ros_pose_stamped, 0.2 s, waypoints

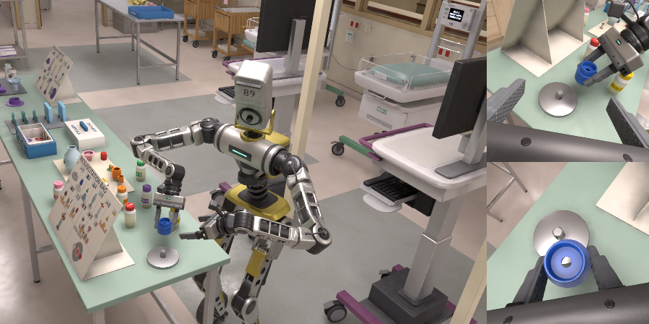R 455 -48 98, 50 31 -81, 53 -85 0, 51. L 470 112 191, 21 -87 -45, -97 -24 0, 110. Base. Camera 1434 1038 1159, -70 -54 -46, -65 76 10
right_pose: {position: {x: 0.4554, y: -0.0479, z: 0.0983}, orientation: {x: -0.913, y: -0.263, z: -0.299, w: 0.085}}
right_gripper: {position: 0.0514}
left_pose: {position: {x: 0.4704, y: 0.1119, z: 0.1906}, orientation: {x: 0.671, y: -0.526, z: 0.411, w: 0.323}}
left_gripper: {position: 0.1100}
base: {forward: 0.0000, left: 0.0000, turn_left: 0.000}

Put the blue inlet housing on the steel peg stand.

right_pose: {position: {x: 0.4570, y: -0.0303, z: 0.0904}, orientation: {x: -0.907, y: -0.285, z: -0.296, w: 0.093}}
right_gripper: {position: 0.0414}
left_pose: {position: {x: 0.4703, y: 0.1123, z: 0.1904}, orientation: {x: 0.672, y: -0.526, z: 0.411, w: 0.321}}
